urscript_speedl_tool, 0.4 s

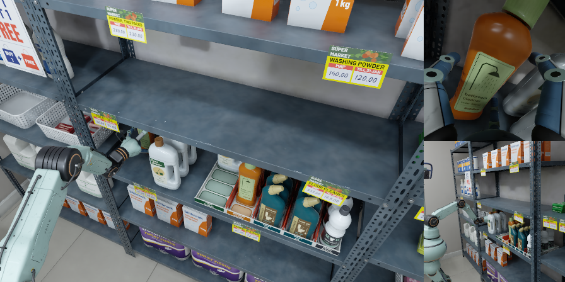R -294 937 1041, 55 0 83, 83 3 -55, 129, tips 0 -73 146, 63 37 146, -63 36 147. Base. Camera 1071, 0 69 72, 100 0 0

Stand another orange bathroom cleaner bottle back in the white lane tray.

speedl(in_tool([0.002, 0.002, 0.006, 0.00, 0.00, 0.00]), a=5)
rq_move(44)
set_thumb([0.000, 0.023, 0.000])
set_index([-0.023, -0.012, 0.000])
set_middle([0.023, -0.012, 0.000])
set_base([0.000, 0.000, 0.000])
